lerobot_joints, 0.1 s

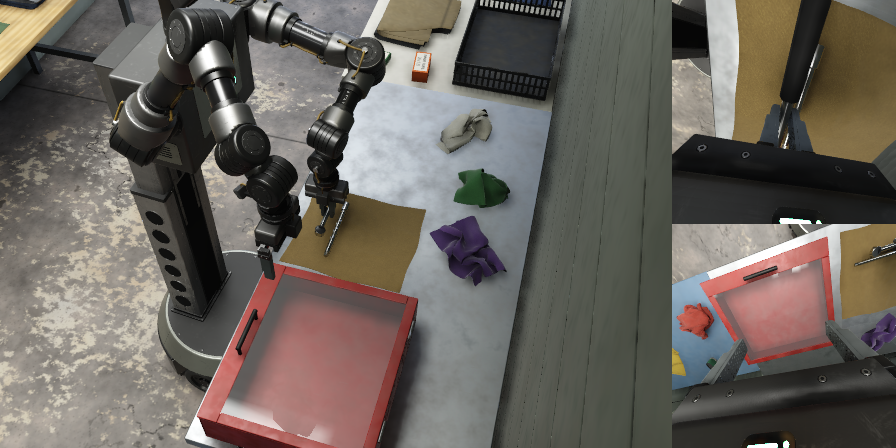R joints 149 -5 140 105 34 48 173, 485 -408 414, 0 0 -100, 0 100 0, 110. L joints 86 -2 -110 99 -71 -7 105, 413 -2 64, 0 0 -100, 100 6 0, 13. Torso joints 842. Base. Camera 928 -1167 1545, -25 59 -77, 93 36 -3
{"right_j1.pos": 149.4, "right_j2.pos": -4.7, "right_j3.pos": 140.4, "right_j4.pos": 105.2, "right_j5.pos": 34.1, "right_j6.pos": 47.5, "right_j7.pos": 172.6, "right_grip.pos": 100, "left_j1.pos": 85.7, "left_j2.pos": -2.3, "left_j3.pos": -110.2, "left_j4.pos": 99.5, "left_j5.pos": -71.1, "left_j6.pos": -7.5, "left_j7.pos": 104.8, "left_grip.pos": 12, "t1.pos": 842.4, "forward.pos": 0.0, "left.pos": 0.0, "turn_left.pos": 0.0}

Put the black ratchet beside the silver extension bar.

{"right_j1.pos": 149.5, "right_j2.pos": -4.8, "right_j3.pos": 140.4, "right_j4.pos": 105.1, "right_j5.pos": 34.1, "right_j6.pos": 47.7, "right_j7.pos": 172.7, "right_grip.pos": 100, "left_j1.pos": 84.0, "left_j2.pos": -5.0, "left_j3.pos": -111.0, "left_j4.pos": 95.0, "left_j5.pos": -69.6, "left_j6.pos": -7.7, "left_j7.pos": 103.0, "left_grip.pos": 6, "t1.pos": 841.4, "forward.pos": 0.0, "left.pos": 0.0, "turn_left.pos": 0.0}
